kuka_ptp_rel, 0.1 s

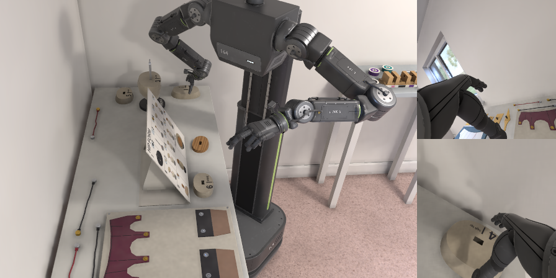R joints -6 62 -121 94 -4 -68 -102, -153 -478 42, 22 -22 -95, -70 -71 0, 81, tips 13 -27 93, 17 105 93, 4 106 95, -10 106 91, -25 102 73. L joints -20 66 11 133 39 -28 41, 470 260 402, 50 -35 -79, -81 14 -57, 81, tips 13 10 103, 20 -89 104, 5 -89 105, -8 -33 56, -18 -33 50. Torso joints 861. Base. Camera 1261 743 1124, -63 -48 -60, -63 78 4

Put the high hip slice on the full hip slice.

R: PTP_REL {A1 -0.09, A2 -0.53, A3 0.11, A4 -0.77, A5 0.24, A6 0.29, A7 -0.01}
